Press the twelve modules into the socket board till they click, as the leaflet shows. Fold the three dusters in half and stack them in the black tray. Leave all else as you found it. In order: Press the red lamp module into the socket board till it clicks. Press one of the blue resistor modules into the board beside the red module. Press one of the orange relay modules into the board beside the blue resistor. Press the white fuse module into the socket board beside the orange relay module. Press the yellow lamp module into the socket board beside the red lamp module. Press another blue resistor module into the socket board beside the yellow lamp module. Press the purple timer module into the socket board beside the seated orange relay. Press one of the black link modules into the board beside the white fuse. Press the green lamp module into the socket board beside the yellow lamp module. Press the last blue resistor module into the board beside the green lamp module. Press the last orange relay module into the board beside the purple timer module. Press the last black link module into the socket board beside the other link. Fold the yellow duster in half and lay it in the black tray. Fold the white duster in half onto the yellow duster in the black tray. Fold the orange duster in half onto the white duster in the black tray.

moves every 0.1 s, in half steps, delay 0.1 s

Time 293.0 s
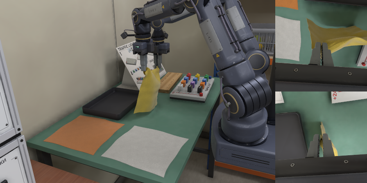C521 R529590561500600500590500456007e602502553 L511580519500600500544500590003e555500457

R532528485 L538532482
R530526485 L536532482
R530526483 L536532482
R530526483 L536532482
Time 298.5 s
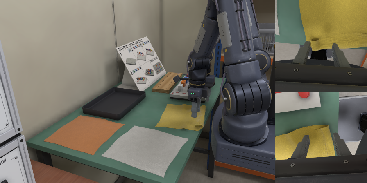C521 R579625537500600500590500456058e612496548 L563621494500600500544500590054e573495457

hold
L500498498
R502496498 L500496498
R502494498 L500494498
R502492498 L502492498
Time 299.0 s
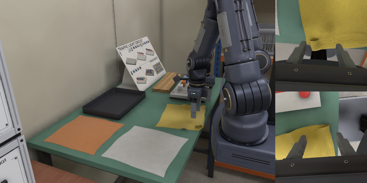C521 R579624537500600500590500456064e613496547 L562621494500600500544500590063e573495456

R502490498 L502490498
R502488498 L502486498
R502486498 L500484498
R502484498 L498484500
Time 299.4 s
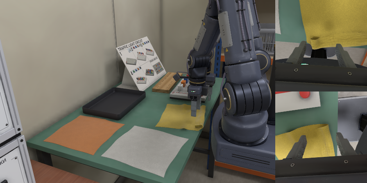C521 R579622537500600500590500456064e616495547 L562619494500600500544500590063e574494454

R500482498 L498484500
R500482498 L496482498
R498482498 L494482497500504500500
R496482498 L492484497500512500500
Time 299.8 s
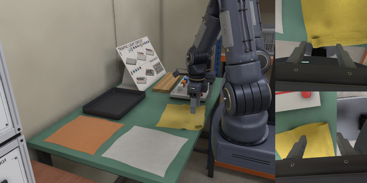C521 R579619537500600500590500456064e620495547 L562616494500600500544500590063e574493451

R494484497500498500500 L488488499500522500500
R490486497 L486490497500530500500
R486488499500498500500 L484494496500536500500
R486492499500496500500 L482496496500538500500
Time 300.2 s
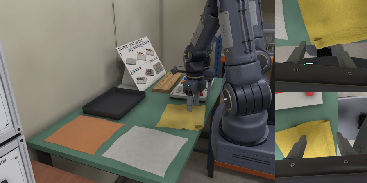C521 R577616537500600500590500457064e622494547 L559613494500600500559500581063e572493448

R484496498 L482500498500536500500
R484498500 L482502498500536500500
R484498500500498500500 L484504496500536500500
R484500498 L484504496500536500500
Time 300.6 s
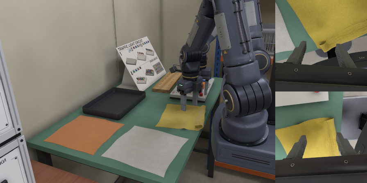C521 R573615537500600500591500458064e620495547 L554614493500600500580500560063e566493447

R484502498500498500500 L484504496502538500500
R484502498500498500500 L482504496502536500500
R482502498500498500500 L484504496500536500500
R484502498500498500500 L484504498500536502500
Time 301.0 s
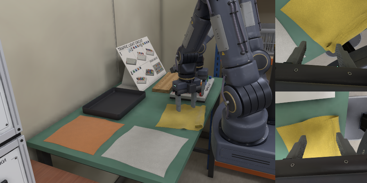C521 R570616537500600500591500460064e617495547 L551614493500600500592499539063e563494446

R484502500 L484504498500536502500
R484502500500498500500 L482504496500538500500
R484502500500496500500 L482504496500536500500
R484502498 L482504496500536500500
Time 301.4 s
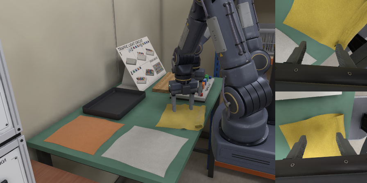C521 R566616537500600500592500461064e613496547 L547616493500600500599500513063e559495446

R484502498 L484504498500536500500
R484502498500498502500 L484504498500536500500
R484502500 L486504499500532500500
R488502501500498500500 L486504497500528500500
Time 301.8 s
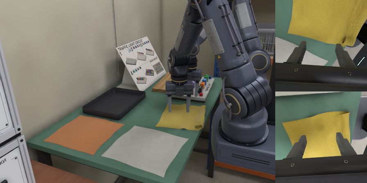C521 R562617537500600500593500463064e609497548 L543617493500600500599500484063e554497445

R490500499 L488502497500526500500
R490500499 L492502497502522500500
R492500499 L494502497500518502500
R494500499500498500500 L494500497500514502500
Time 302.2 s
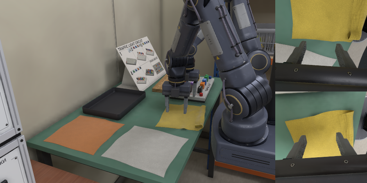C521 R560618537500600500593500463064e608497548 L541617492500600500595500470063e552498444

L496500500500510500500
hold
R500500498
hold
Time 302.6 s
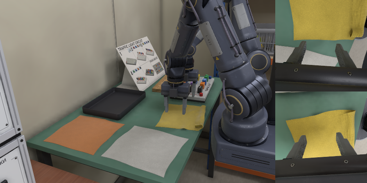C521 R559618537500600500593500464064e607498548 L540618492500600500593500464063e551498444

hold
R506510501502498500500 L508510499500498500500
R510522501502496500500 L516522500500496500500
R514534499500494500500 L524534500500494500500
R516540502500492502500e473514511 L528538499500492500500
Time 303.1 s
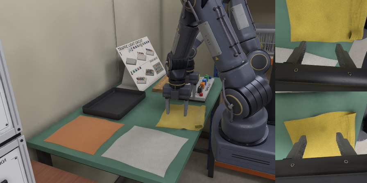C521 R560621537500600500594500466064e605498548 L542621492500600500594500466063e550499446

R514544501500492502500 L526544499500492500500
R512544499500494500500 L522544500500494500500
R506538499 L512540501
R504530498 L506534499
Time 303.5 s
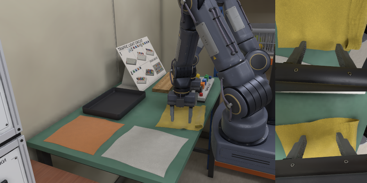C521 R563630538500600500596500471064e598501549 L547630493500600499595500470063e550502455

R502522500 L502524498
R502514500 L502514498
R500508498 L500508500
R500506498 L500506500
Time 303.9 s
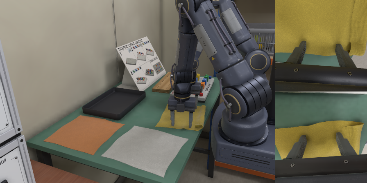C521 R563635538500600500596500470064e592504548 L547635493500600500596500470063e549505461

hold
hold
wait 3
R502502498500500500490 L500504500502500500492
R502502498500500500490
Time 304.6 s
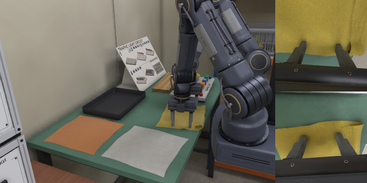C521 R563635538500600500596500470064e591504548 L547635493500600500596500470063e549505462

R500502498500500500490
hold
L502504498
hold
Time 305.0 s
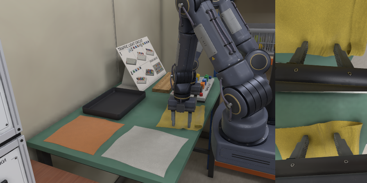C521 R563635538500600501595500470055e591504548 L547635493500600500596500470056e549505461

R502502498500500500493 L502504498500500500490
L502504498500500500490
R502502498500500500493
hold
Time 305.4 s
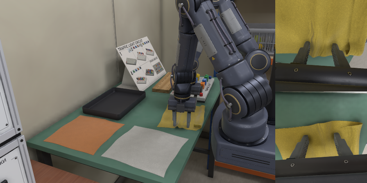C521 R563635538500600501595500470055e591504548 L547635493500600500596500470047e549505461

hold
hold
R502502500498500500490 L500504498500500500493
R502502500498500500490
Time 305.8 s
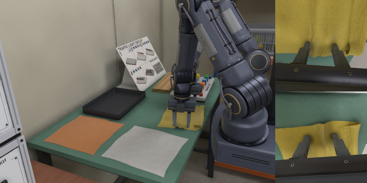C521 R563635538500600500595500470041e591504548 L547635493500600500596500470041e549504461

R502502498500500500500
hold
R502502500500500500493 L502504498500500500490
L502504498500500500490
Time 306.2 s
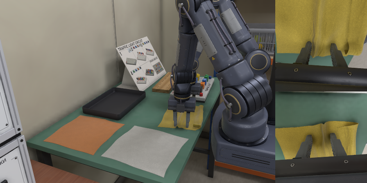C521 R563635538500600500596500470039e591504548 L547635493500600500596500470033e549505461

hold
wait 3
R502498498 L502500498
hold
hold
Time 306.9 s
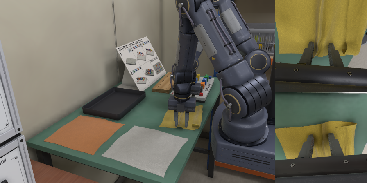C521 R563635538500600500596500470032e592504548 L547635493500600500596500470030e550504461

R500500500
L500500500
R502500500500500500497
R502502500500500500496 L502504498
R500504498500500500509 L502506498
hold
R500504500500500500510 L500506500500500500507
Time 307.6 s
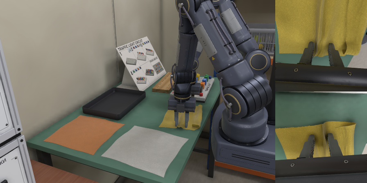C521 R563635538500600500596500471028e591504548 L547635493500600500596500470030e549504462

R498504500 L498506500
R494504501500500500510 L494506501500500500514
R492504501 L492506503
R492504501500500500507 L492506501500500500508
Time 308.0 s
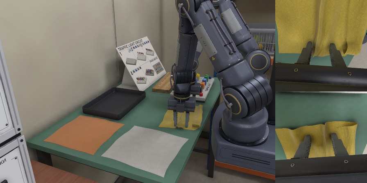C521 R562635538500600500596500471044e591504548 L547635493500600500596500470043e549505462

R490504503 L490506503
R490504503500500502508 L490506501502500500507
R488504503 L488506503
R490504503500500500507 L488506501500500500507
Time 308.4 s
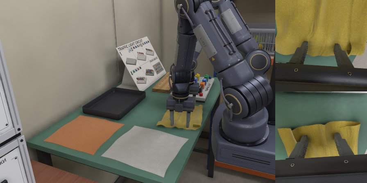C521 R561635539500600500595500470059e591505549 L545635493500600500595500470057e548505461

R488504503 L488506503
R492504501 L490506501
hold
R496504500
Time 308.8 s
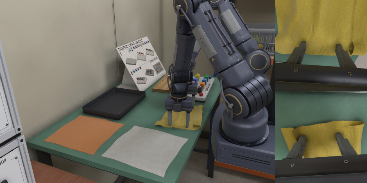C521 R559635539500600500595500470065e590505549 L544635494500600500595500470064e547506461

L496504500
R498502500 L496502500
R498496500 L498498500
R498492500 L498494500
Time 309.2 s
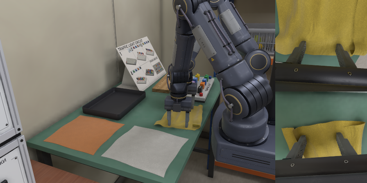C521 R559635539500600500595500470065e590505549 L544635494500600500595500470064e547506461

R502488498 L500490498
R504488496 L502488498
hold
hold
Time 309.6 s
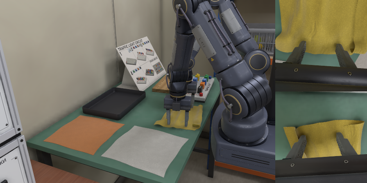C521 R559633539500600500596500470065e592504549 L543633494500600500595500470065e547505459

R500500500
hold
hold
R504500498500500500488 L504500498500500500489
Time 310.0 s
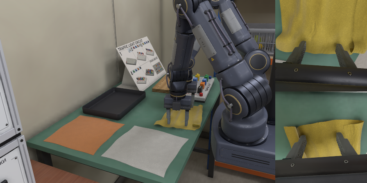C521 R559633539500600500596500470065e592504549 L543633494500600500595500470065e547505459

R508500497500500500476 L506500497500500500477
R508500497 L508500497
R508500497500500500470 L508500497500500500465
R508500497 L510500497
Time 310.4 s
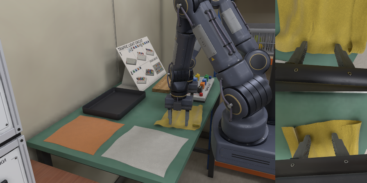C521 R560633539500600500596500470038e592504549 L544633494500600500595500470052e548504459

R508500497 L510500497
R508500497 L508500497
R508500497 L508500497
R506502497 L506504497
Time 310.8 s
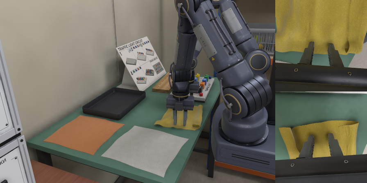C521 R561633538500600500596500470030e593504549 L546633493500600500595500470030e549504460

R502504498 L502506498
R502506498 L500506498
R500506500 L500506498
R502506498 L502506498
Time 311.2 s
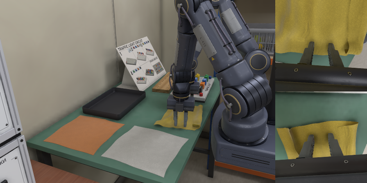C521 R562635538500600500595500470030e592504548 L546635493500600500595500470030e549505461

R500506500 L502506500
R502504498
hold
hold
hold
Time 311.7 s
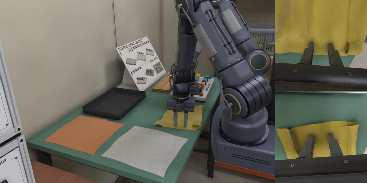C521 R562635538500600500595500470030e591504548 L546635493500600499595500470029e549505462

R502504498500500500494 L502506498502500500494
hold
hold
hold
L500506500
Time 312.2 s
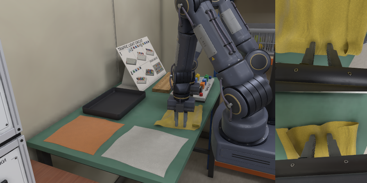C521 R562635538500600500596500470025e591504548 L547635493500600500595500470024e549505461

hold
R502504500500500500493 L500506500500500500493
hold
R502504498
hold
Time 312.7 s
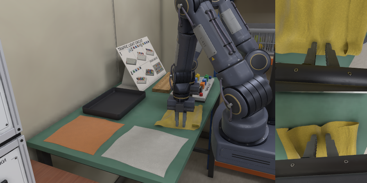C521 R562635538500600500596500470018e591504548 L546635493500600500595500470018e549505461

R502504498500500500493 L500506498500500500493
hold
L502506498
hold
R504504498500500500496 L502506498502500500496
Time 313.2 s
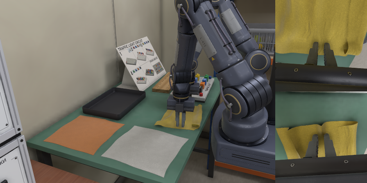C521 R561635538500600500595500470012e591504548 L546635493500600500596500470012e549505461

hold
hold
R502506500
L502508498500500500495
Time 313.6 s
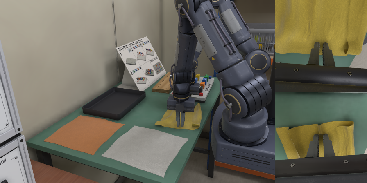C521 R561635538500600500596501470009e591504548 L546635493500600500596500470007e549505461

hold
hold
hold
hold
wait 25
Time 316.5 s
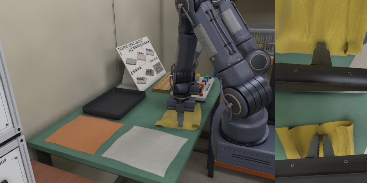C521 R562635538500600500596500470008e591504548 L546635493500600500596500470000e549505461

hold
hold
hold
R502506500
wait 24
R502500500 L500502498
R502496500500500500513 L502498498500500500520
R502492500 L502494498
R502490498500500500537 L502492498500500500540
R502492498 L502492500500500500540
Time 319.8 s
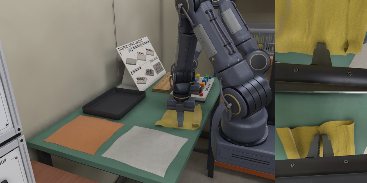C521 R562634538500600500595500470007e592504548 L546635493500600500596500470000e549504461

L500494500500500500540
L500498500500500500531
hold
L502504498
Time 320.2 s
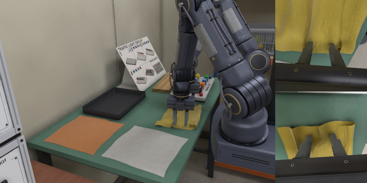C521 R562633538500600500595500470044e593503548 L546633493500600500596500470042e549504460

R500502498
R500504498 L502504498
R500506500 L500504498
R502506500 L500506498
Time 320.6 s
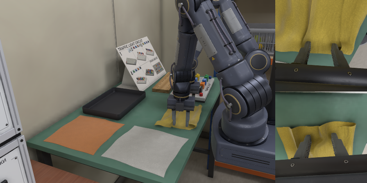C521 R562634538500600500595500470044e592504548 L546634493500600500596500471044e549504460

R502506498 L500506500
R502504498 L502506500
R500504498 L502506498
hold
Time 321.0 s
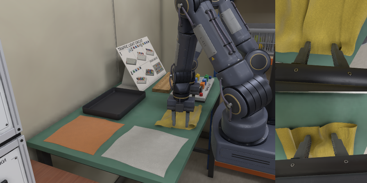C521 R562635538500600500595500470044e591504548 L546635493500600500596500471044e549505462

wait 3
L504506498
L506504499
L510504497
L513504495
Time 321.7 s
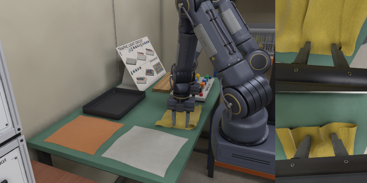C521 R562635538500600500595500470044e591504548 L546635493499600500596501471044e549505462

L517504494
L517504494
L519504492
L519504492
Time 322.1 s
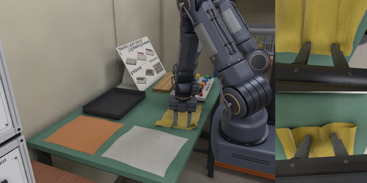C521 R562635538500600500595500470044e591504548 L549635492500600500596500470044e551504462

L517504494
L513504495
L511504495
hold
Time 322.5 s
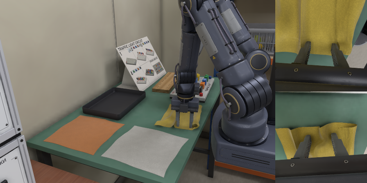C521 R562635538500600500595500470044e591504548 L550635492500600500596500470044e552504462

hold
hold
L506498497
L506492497
L504486496
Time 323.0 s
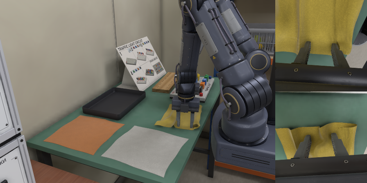C521 R562635538500600500595500470044e591504548 L551635492500600500596500470044e552504462

L502482498
L500484498
L500490500
L500494500
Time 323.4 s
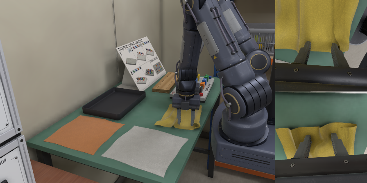C521 R562635538500600500595500470044e591504548 L551631492500600500596500471044e553502459

hold
hold
hold
L494498503500500500506
L487496509500500500514
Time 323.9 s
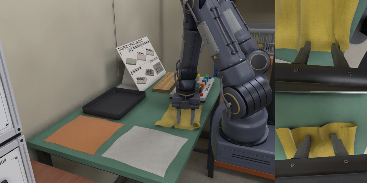C521 R562635538500600500595500470044e591504548 L551631492500600500596500471044e553502458

L481496510
L477496510500500500514
L475500508
L477502506
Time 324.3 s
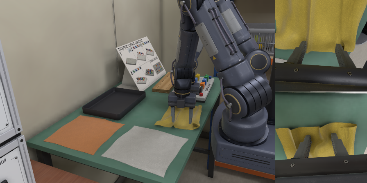C521 R562635538500600500595500470044e591504548 L547630494500600500596500471062e550502458

L486506503
L492510503
L496514502
L500514500
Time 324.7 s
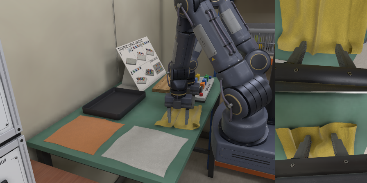C521 R562635538500600500595500470044e591504548 L544632495500600500596500471062e548504459

L500512498
L502510498
L502508498
L502506498
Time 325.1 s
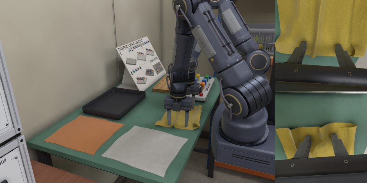C521 R562635538500600500595500470044e591504548 L544635495500600500596500471062e547506461

L500504498502500500497
L500504498502500500510
L498504500500500500503
L498504500500500500508
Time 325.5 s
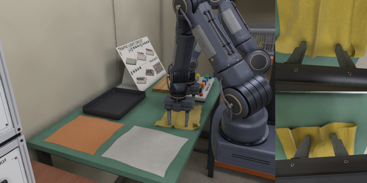C521 R562635538500600500595500470044e591504548 L544635495500600500596500471063e547506461

L496504500
L496504500500500500504
L494504499
L492504501
